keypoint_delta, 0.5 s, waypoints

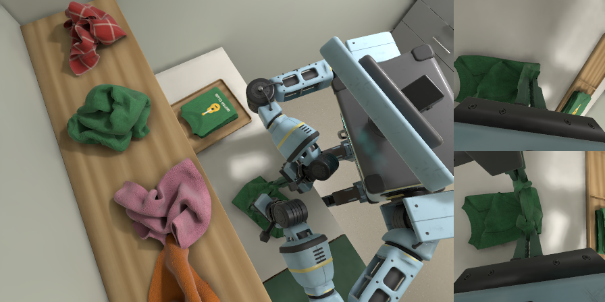R 189 917 208, -53 85 -8, -69 -37 62, 5. L 105 916 118, -37 91 17, -68 -39 62, 6. Base. Camera 1044, 0 94 35, 100 0 0

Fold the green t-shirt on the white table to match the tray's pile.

R536547468505500497510505492 L535547468510505491504500496 B500500500
